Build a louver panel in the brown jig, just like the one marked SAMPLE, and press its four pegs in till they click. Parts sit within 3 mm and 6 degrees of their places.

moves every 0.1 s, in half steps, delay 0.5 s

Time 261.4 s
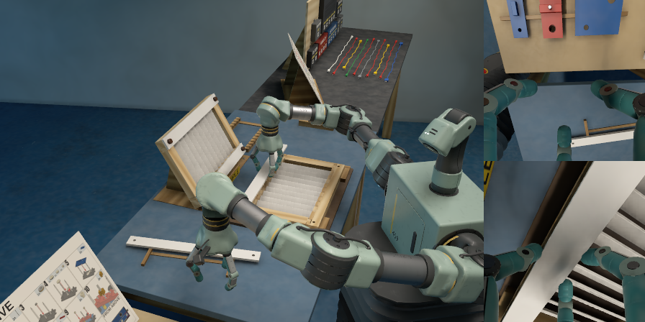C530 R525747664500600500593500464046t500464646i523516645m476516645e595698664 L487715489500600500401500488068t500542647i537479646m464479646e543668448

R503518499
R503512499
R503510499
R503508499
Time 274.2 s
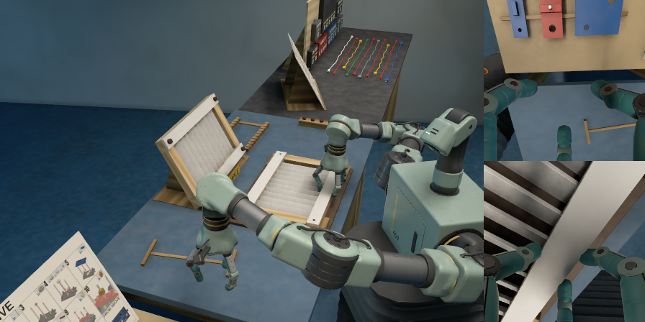C530 R579754643496600500593503464046t500462647i522516646m475516646e648712657 L487715489500600500401500488068t500542647i537479646m464479646e543668448

R501498498i504501500m496502500
Rt500499500
Rt500502500i507503501m496502501
R503488499
R503472499i506502501m497501501e491496505
R503456499
R503444499t500501500i502500500m498500500
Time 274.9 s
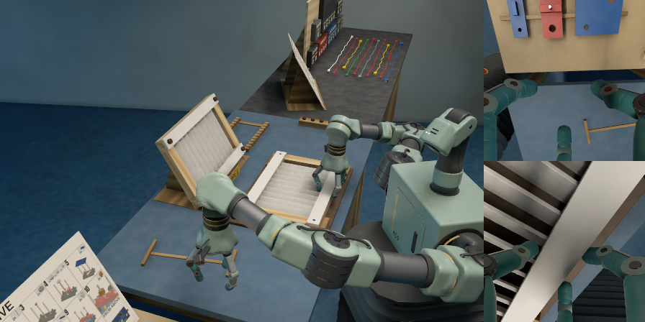C530 R579755643496600500593503464054t500459647i525517646m471518646e648712656 L487715489500600500401500488068t500542647i537479646m464479646e543668448

R503442497
R503446497
R501458498
R501474498
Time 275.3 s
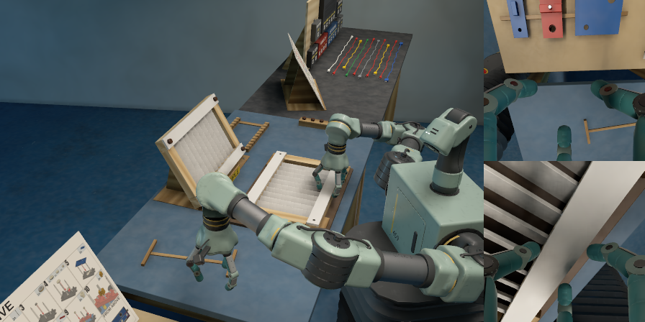C530 R579752643496600500593503464060t500461647i532519647m468519647e648711657 L487715489500600500401500488068t500542647i537479646m464479646e543668448

hold
hold
hold
hold
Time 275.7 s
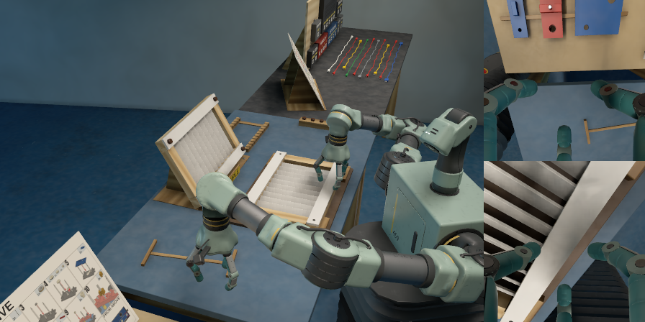C530 R579744643496600500593503464061t500461647i533519647m467519647e646707658 L487715489500600500401500488068t500542647i537479646m464479646e543668448

B499498500
R503496499 B494492503
B488483507
B482473510
B476464512
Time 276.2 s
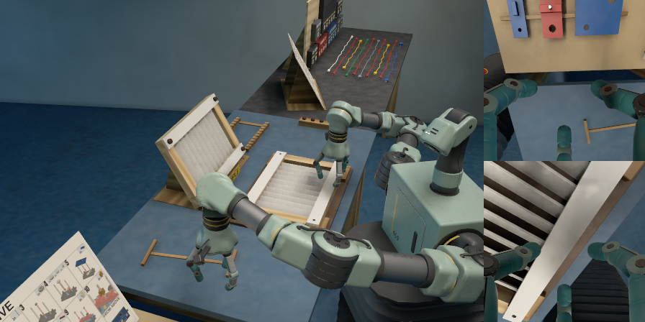C530 R579742643496600500593503464061t500461647i533519647m467519647e646706658 L487715489500600500401500488068t500542647i537479646m464479646e543668448

B471457515
B468452518
B466448519
B464446520
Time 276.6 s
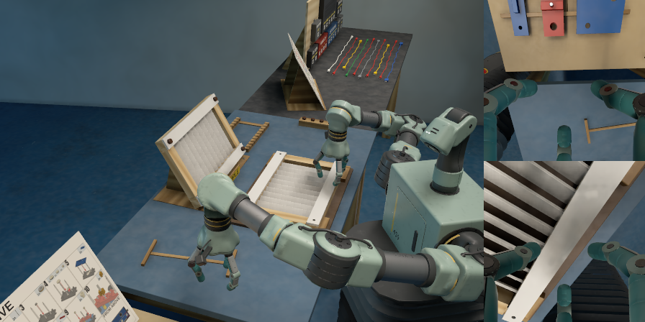C530 R579742645497600500594503465061t500461647i533519647m467519647e647706662 L488715490500600501401500487068t500542647i537479646m464479646e546668451

R501498498 B463445520
B464446520
B466448519
B468452517
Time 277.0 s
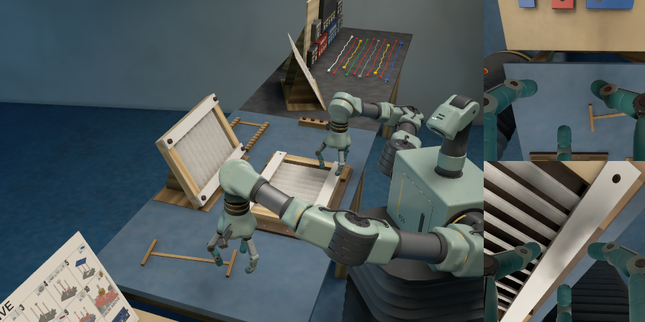C530 R583742664496600500595503469061t500461647i533519647m467519647e649706682 L499714505500600500402500483068t500542647i537479646m464479646e558668467

B472458515
B477466513
B482474510
B488483506
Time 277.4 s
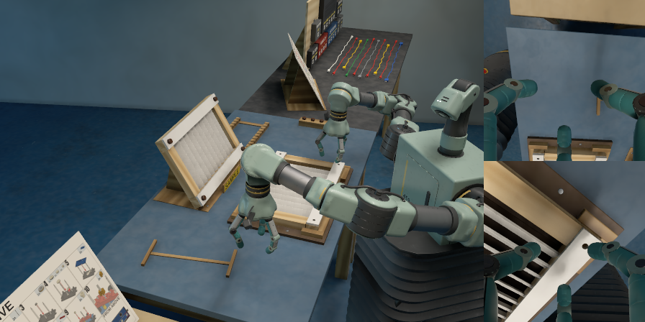C530 R586742687496600499597503475061t500461647i533519647m467519647e651706709 L512714523500600500403500477068t500542647i537479646m464479646e573668489

B495492503
hold
hold
hold
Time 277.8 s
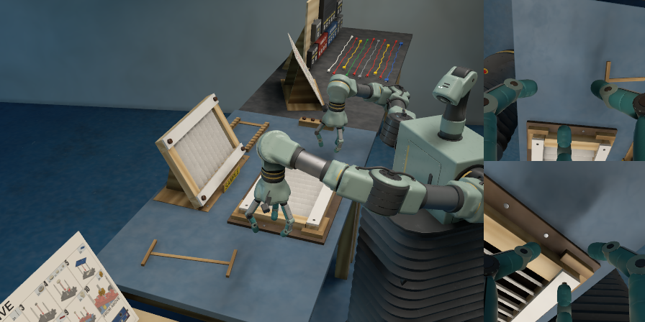C530 R587742705496600499598503480061t500461647i533519647m467519647e650706731 L521714538500600500404500472068t500542647i537479646m464479646e583669506

hold
hold
hold
hold
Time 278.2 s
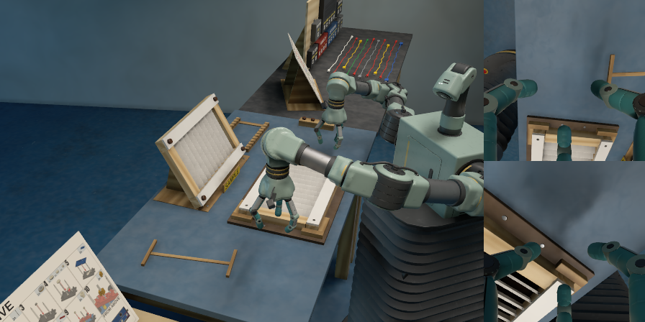C530 R587742709496600499598503481061t500461647i533519647m467519647e650706736 L523715541500600500404500471068t500542647i537479646m464479646e586669510

hold
Rt500499500i502501500m499501500 L503498497
Rt500490502i509505502m492505502
Rt500478503i522512503m478513503
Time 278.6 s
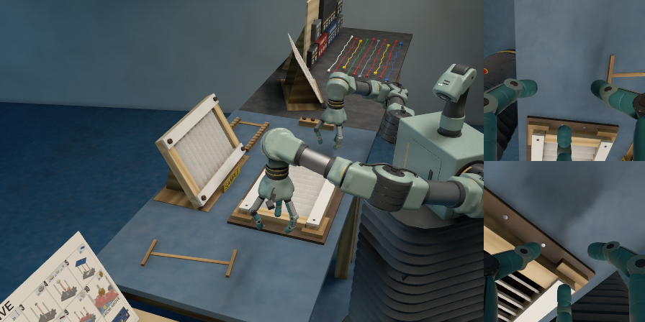C530 R587742709496600499598503481061t500461647i533519647m467519647e651706736 L523714542500600500404500471068t500542647i537479646m464479646e586668511

Rt500465501i531518501m469518501
Rt500468498i530517498m470517498
L503498499
Rt500488497
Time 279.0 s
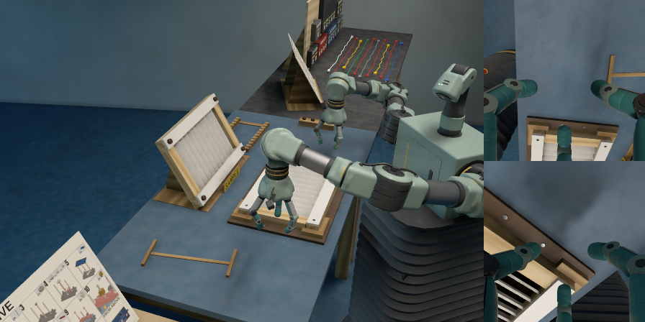C530 R587742709497600499598503481062t500461647i534520647m466519647e651706736 L523715541500600500404500471068t500542647i537479646m464479646e586668511

Rm497502499
Rt500497499
Rt500501500
R504498506500498500500t500511500i495497500m506497500
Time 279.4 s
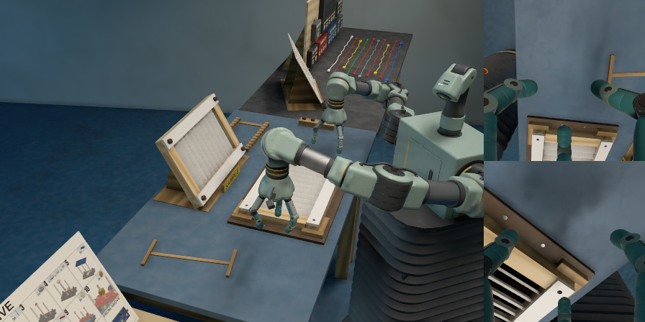C530 R587742709496600499598503481135t500425648i565538648m435538648e651706736 L523715541500600500404500471068t500542647i537479646m464479646e586668511

R506500525500492500500t500513500i490494500m510494500
R509502543500486500500t500512500m510494500
R510504557500482500500t500508499i491495499m509495499
R512506562500480500500t500506500i491495499m509495499
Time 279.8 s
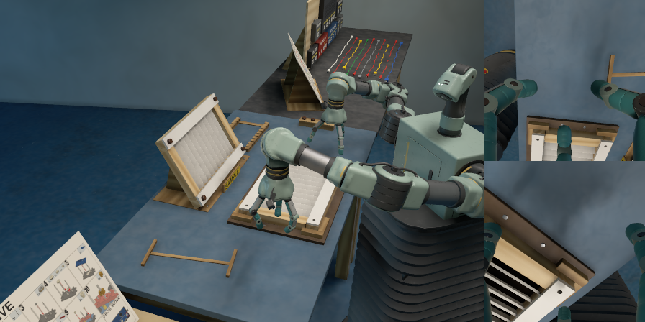C530 R587742709496600499598503481142t500417646i571541647m429541647e651706736 L523715541500600500404500471068t500542647i537479646m464479646e586668511

R512506567500480500500t500505500i491495500m509495500
R512506567503478499500t500505500i490494500m510494500e527486494
R511506568503478499500t500506500i489494500m511494500
R511506568503478499500t500507500i490494500m510494500
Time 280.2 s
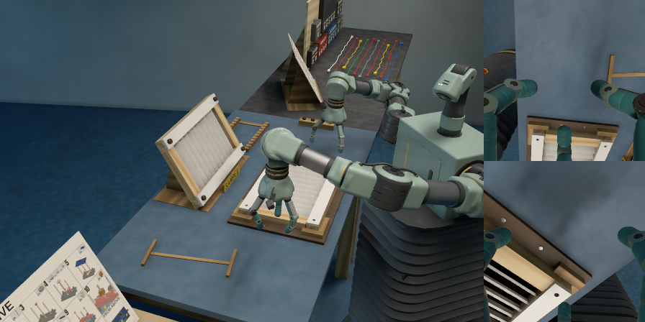C530 R588743713497600499599503486124t500431647i561535647m439535647e654704735 L523715541500600500404500471068t500542647i537479646m464479646e586668511

R512506567500480500500t500508500i490494500m510494499
R512504567502480501500t500508500i490494495m510494495
R512504567502478501500t500508500i490494492m510494492
R512504567503478499500t500509500i489494488m512493487e500486500
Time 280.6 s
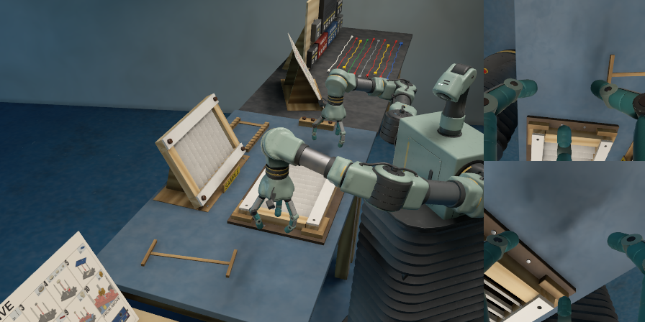C530 R590744723497600498600503497102t500438647i550529647m450529647e659702734 L523715541500600500404500471068t500542647i537479646m464479646e586668511

R511506568503478499500t500511497i489494490m511494490
R511506568501478498500t500512493i490494494m510494494
R511506568500478500500t500512489i491495497m508495498
R512506567500478500500t500512489m505497500
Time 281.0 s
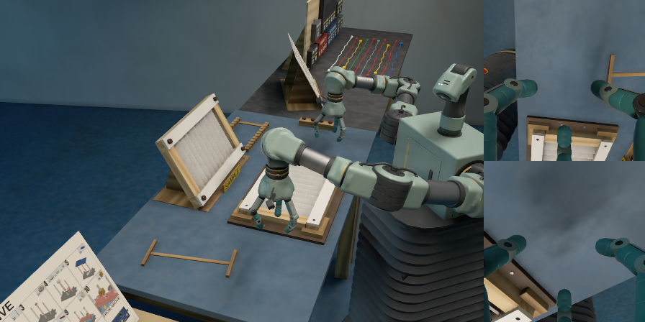C530 R591745733498600498600502507080t500446646i539523646m461522645e662700733 L523715541500600500404500471068t500542647i537479646m464479646e586668511

R512506567502478501500t500510492
R512504567503480499500t500508497
R512504567503480499500t500506499m501500500e487494505
R511504568503478499500t500505500e480494506
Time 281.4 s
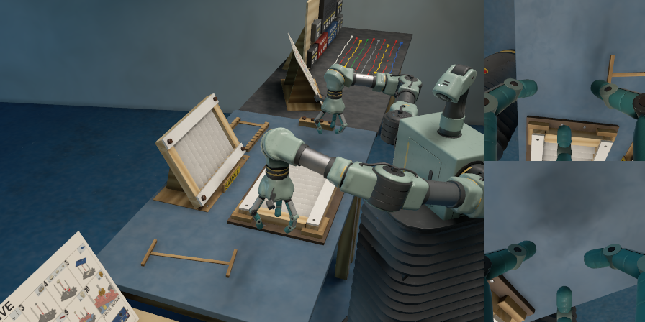C530 R593747745499600499598501521048t500460642i525514633m476514633e662696733 L523715541500600500404500471068t500542647i537479646m464479646e586669511

R509506568502478501500t500494502i497498499m503498498
R512508567502478501500t500502500i499500500m500500499
R512506567502478501500
R512504567503478499500m499501501
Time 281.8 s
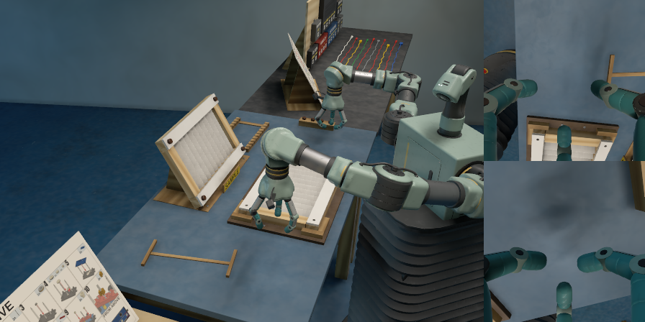C530 R594748754499600498595501531034t500472633i520512633m479512633e662694733 L523715541500600500404500471068t500542647i537479646m464479646e586669511

R512504567503478499500i501500500
R512504567503480499500
R511506568502480501500
R510506566502480501500
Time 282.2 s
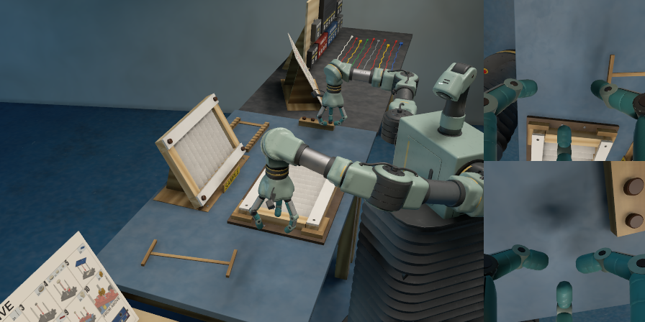C530 R596749767500600499590501543031t500473634i519511632m481511632e659693734 L523715541500600500404500471068t500542647i537479646m464479646e586668510

R510504561502480501500e462504507
R509502550502484501500
R508500532
R504498515500494500500
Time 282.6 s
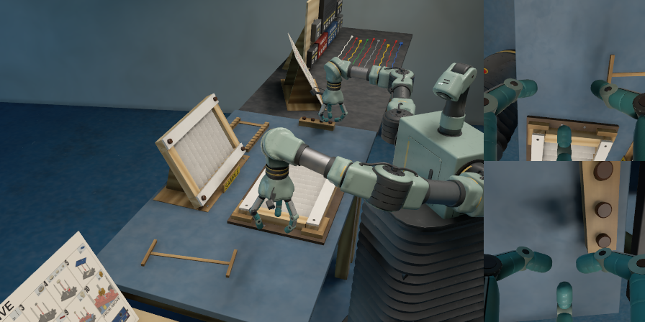C530 R598750776500600500585500552030t500477633i519511632m480512633e655691735 L523715541500600500404500471068t500542647i537479646m464479646e586668510

hold
hold
hold
R503498499
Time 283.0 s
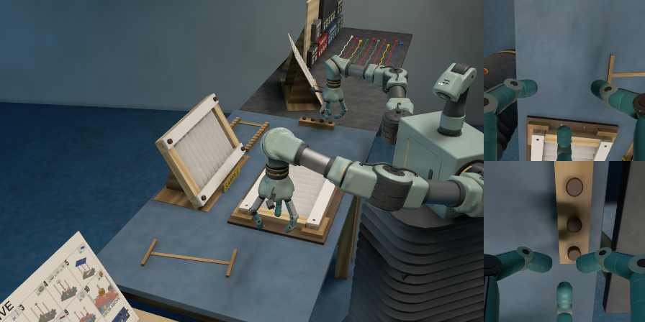C530 R599752786500600500579500561030t500477633i520511632m480512633e650691736 L523715541500600500404500471068t500542647i537479646m464479646e586668510

R503502499
R503512499
R503524499
R503532499
R503534499
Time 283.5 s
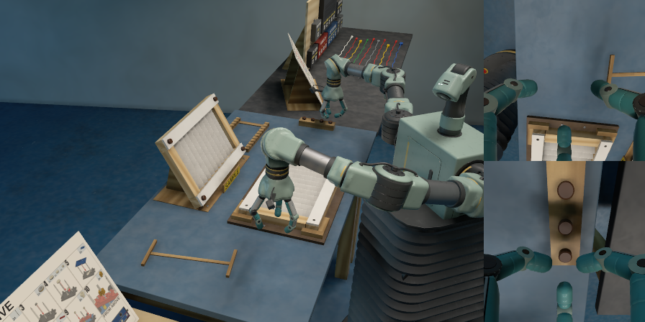C530 R599752788500600500578500563030t500477633i520511632m480512633e648691737 L523715541500600500404500471068t500542647i537479646m464479646e586668510

R503534499
R503528499
R503518499
hold
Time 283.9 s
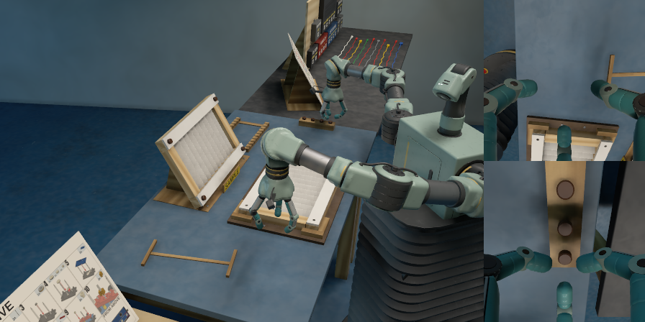C530 R599754788500600500578500563030t500477633i520511632m480512633e648693737 L523715541500600500404500471068t500542647i537479646m464479646e586668510

hold
Rt500505500i496498500m504497500
hold
Ri496498500m504497500
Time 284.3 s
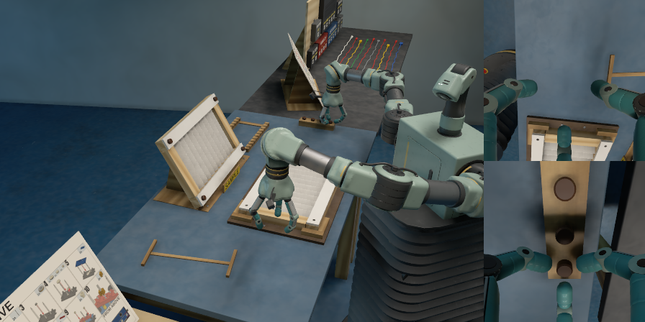C530 R600760788500600500578500563030t500477633i520511632m480512633e648695737 L523715541500600500404500471068t500542647i537479646m464479646e586668510

Rt500504500i496498500m504497500
Ri496498500m504498500
Rt500503500i496498500m504498500
Rt500504500i496497500m504498500
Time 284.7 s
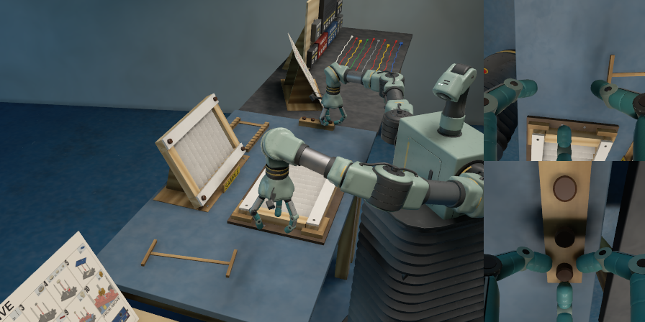C530 R600761788500600500578500563029t500478633i519511632m481512633e648696737 L523715541500600500404500471068t500542647i537479646m464479646e586668510

Rt500500499i499499499m501499499
Rt500502498i497498497m504498497
Ri496498497
R501492498
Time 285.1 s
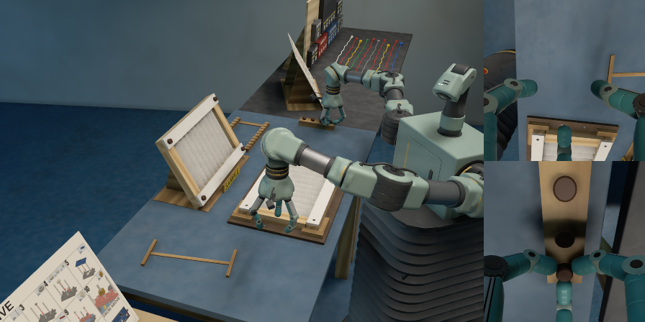C530 R600761788500600500578500563016t500484633i514508632m486508632e648696737 L523715541500600500404500471068t500542647i537479646m464479646e586668511

R501474498
R503456499e498482499
R503442499e496476500
R503438499
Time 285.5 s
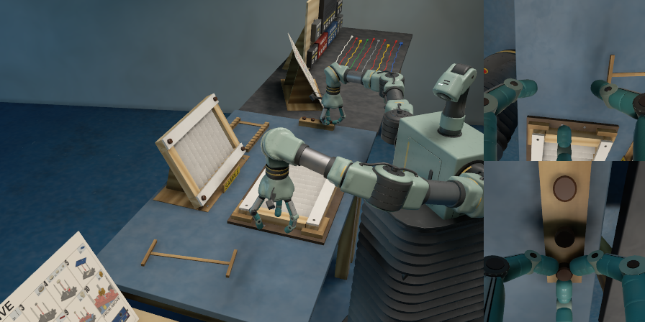C530 R600761788500600500578500563014t500484632i513507632m487507632e648696737 L523715541500600500404500471068t500542647i537479646m464479646e586668511

R503436497
R499440493
R489448480
R475460463
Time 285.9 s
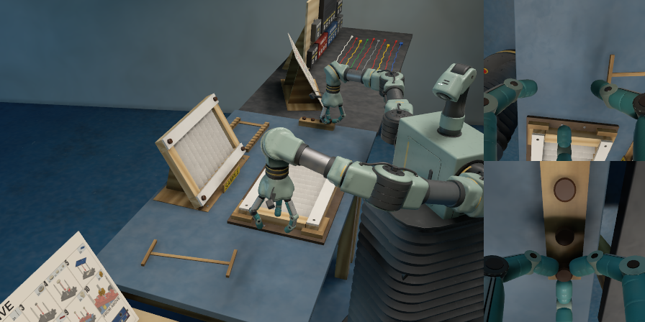C530 R599757788500600500578500563014t500484632i513507632m487507632e648693737 L523715541500600500404500471068t500542647i537479646m464479646e586668510

R455474438
R439484416e495504502
R425492399
R418494389
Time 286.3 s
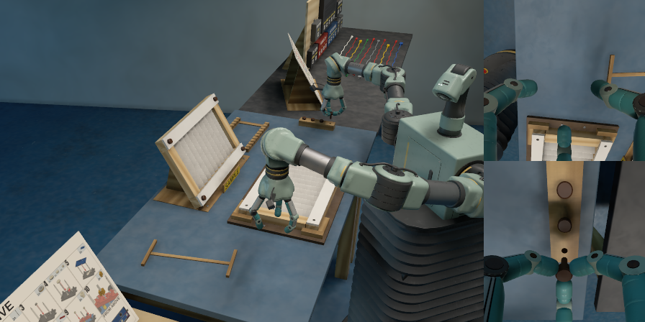C530 R599748788500600500578500563014t500484632i513507632m487507632e648688736 L523715541500600500404500471068t500542647i537479646m464479646e586669511

R414496383
R415496381e460514506
R416496379e444516508
R418494378e438518507
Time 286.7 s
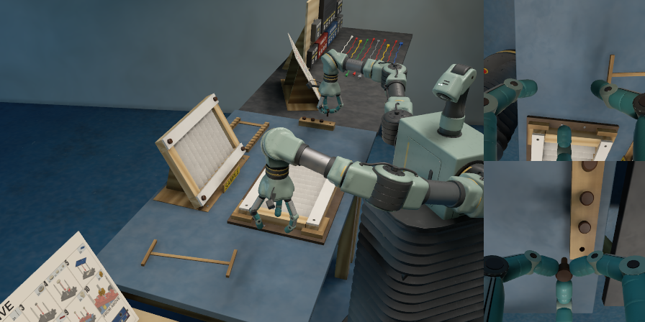C530 R593744780500600500578500563014t500484632i513507632m487507632e648686736 L523715541500600500404500471068t500542647i537479646m464479646e586668511

R422494375e434516506
R428494372e430518504
R436496369
R444496366
